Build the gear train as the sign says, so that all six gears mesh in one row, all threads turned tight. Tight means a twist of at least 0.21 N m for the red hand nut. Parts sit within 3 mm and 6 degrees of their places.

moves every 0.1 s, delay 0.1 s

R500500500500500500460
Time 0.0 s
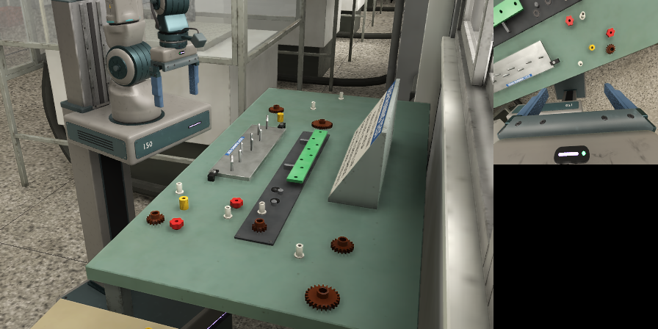C525 R453595546500600500441500419110e409494609

R505500497500499500460
R512500492501498500460
R523501485501497500460
R532503479500496500500
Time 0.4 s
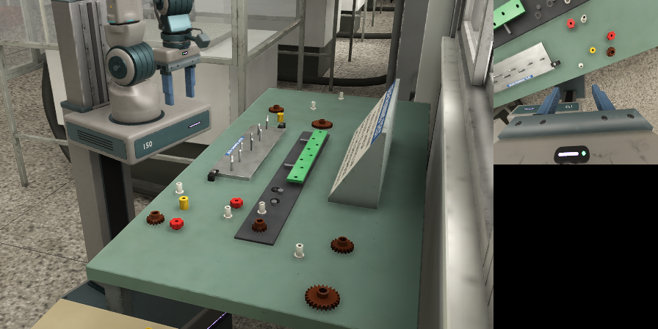C525 R457595544500600500443500418049e411494607

R540506474500495500500
R545509471500494500500
R547513469500494500500
R546516470499494500500
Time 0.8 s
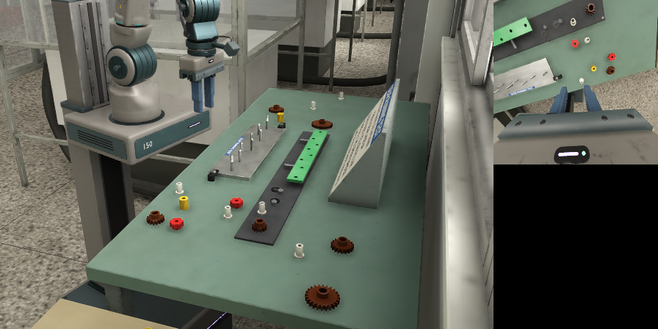C525 R473597533500600501449500414032e428496598

R544521471499493499500
R543526472500493499500
R540532473500494499500
R537536475500494500500
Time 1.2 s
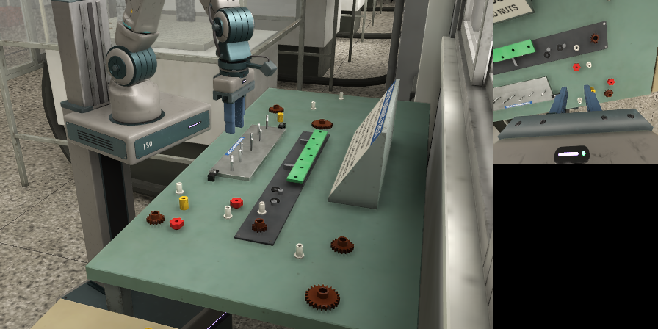C525 R491606522500600501457500410032e447503587

R531540479499494500500
R525543483499494499500
R516541489500495499500
R509535494500496499500
